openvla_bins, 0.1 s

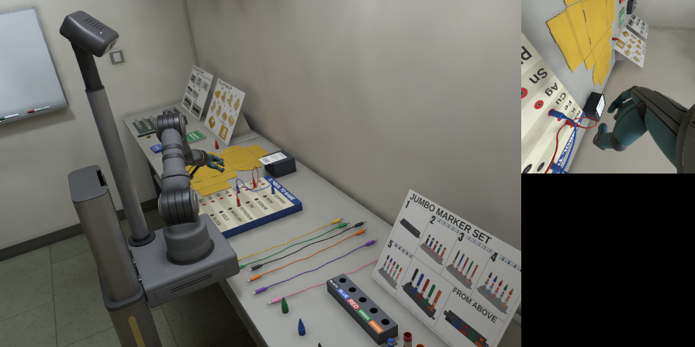R -147 -23 1908, 84 45 31, -7 -48 87, 13, tips 14 21 91, 14 58 91, 6 37 62. Base. Camera 981, -14 -88 -45

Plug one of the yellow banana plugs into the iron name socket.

139 122 116 141 136 145 41 128 128 128 128 128 128 128 128 128 128 128 128
